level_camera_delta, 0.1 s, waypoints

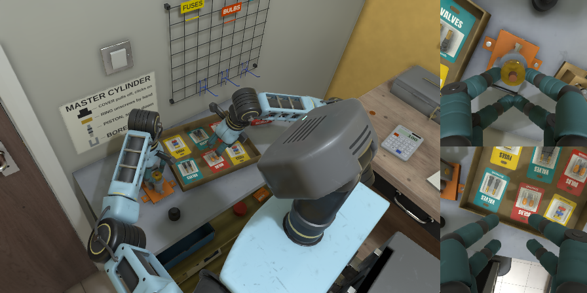R 62 774 657, -22 96 19, 65 0 76, 34, tips 18 -25 131, 19 25 131, -19 25 131, -19 -25 131. L -146 837 585, 0 100 0, -48 0 -88, 22, tips 18 18 131, 19 -20 131, -19 -6 126, -19 6 126. Base. Camera 933, 6 76 64, 100 -8 0

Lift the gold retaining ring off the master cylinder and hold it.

R500500500500499500499t500499500i500500500m500500500r500500500 L500500500500501500486t500484494i500524491m500509496r500492496 B500500500
